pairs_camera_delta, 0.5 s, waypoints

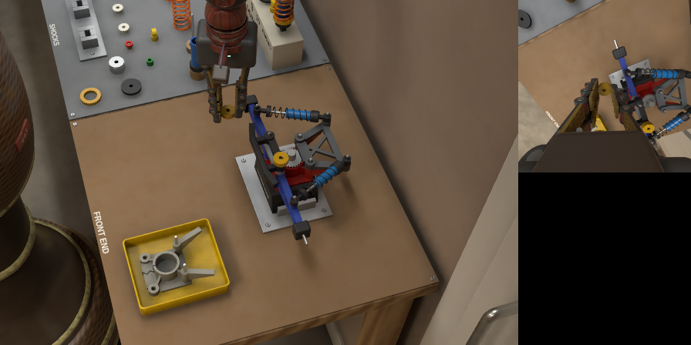R -53 -113 1362, -2 58 81, 100 5 -1, 22. Camera 1191, 2 -58 -82

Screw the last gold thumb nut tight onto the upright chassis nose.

position x=+45 y=+7 z=-37 rotation rx=+0.7 ry=-25.1 rz=-34.5 grip=-10
